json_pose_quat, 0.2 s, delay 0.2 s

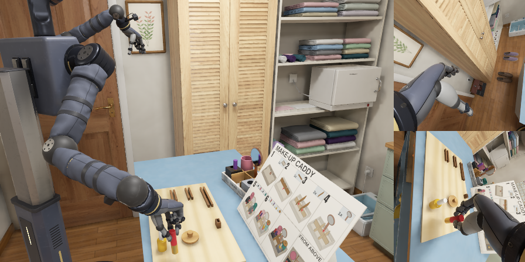R -81 -615 105, 3 -26 -97, 99 12 0, 10, tips 15 34 124, 24 57 125, 5 61 125, -10 41 57, -22 41 52. L 591 41 577, 0 0 -100, -100 0 0, 96, tips 15 12 123, 21 -106 124, 4 -106 125, -13 -107 122, -28 -104 102. Base. Camera -603 -1008 632, 82 47 -32, 49 -87 -3
{"right": {"position": [-0.081, -0.615, 0.105], "rotation": [0.098, 0.659, 0.740, -0.087], "gripper": 0.010, "thumb": [0.015, 0.034, 0.124], "index": [0.024, 0.057, 0.125], "middle": [0.005, 0.061, 0.125], "ring": [-0.010, 0.041, 0.057], "little": [-0.022, 0.041, 0.052]}, "left": {"position": [0.591, 0.041, 0.577], "rotation": [0.000, 0.707, -0.707, 0.000], "gripper": 0.096, "thumb": [0.015, 0.012, 0.123], "index": [0.021, -0.106, 0.124], "middle": [0.004, -0.106, 0.125], "ring": [-0.013, -0.107, 0.122], "little": [-0.028, -0.104, 0.102]}, "base": [0.000, 0.000, 0.000]}

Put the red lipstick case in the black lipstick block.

{"right": {"position": [-0.070, -0.615, 0.147], "gripper": 0.000, "thumb": [0.017, 0.047, 0.119], "index": [0.022, 0.051, 0.123], "middle": [0.005, 0.054, 0.122], "ring": [-0.010, 0.043, 0.056], "little": [-0.021, 0.041, 0.051]}, "left": {"position": [0.590, 0.041, 0.577]}}
